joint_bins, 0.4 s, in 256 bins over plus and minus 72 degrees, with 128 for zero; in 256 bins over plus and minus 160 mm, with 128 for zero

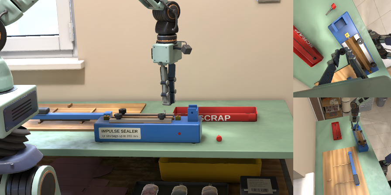R joints 49 48 5 82 -4 50 -113, 433 -415 126, 1 1 -100, -94 35 0, 22. Torso joints 417. Base. Camera -1110 -613 504, 96 17 -23, 16 -99 -5

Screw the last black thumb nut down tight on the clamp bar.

135 125 137 137 118 122 94 25 128 128 128 128
